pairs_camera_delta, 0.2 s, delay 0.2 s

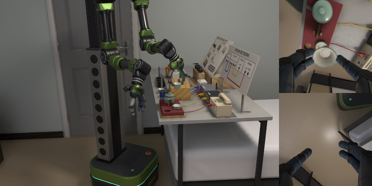R -12 98 1461, 4 95 31, 50 -29 82, 59, tips 0 -39 145, 12 37 146, -12 37 147. L 233 -62 1666, 7 97 22, 98 -11 18, 46, tips 0 31 145, 12 -31 146, -12 -32 147. Base. Camera 654, -4 -95 -31

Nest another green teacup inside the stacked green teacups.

R: position x=+0 y=+0 z=+0 grip=+1 thumb thumb_x=+0 thumb_y=+1 thumb_z=+0 index index_x=+0 index_y=+0 index_z=+0 middle middle_x=+0 middle_y=+0 middle_z=+0 | L: position x=-3 y=+91 z=-14 rotation rx=+0.7 ry=+10.7 rz=+3.7 grip=-15 thumb thumb_x=+0 thumb_y=-10 thumb_z=-2 index index_x=+0 index_y=+8 index_z=-2 middle middle_x=+0 middle_y=+10 middle_z=-2 | base forward=+0 left=+0 turn_left=+0.0
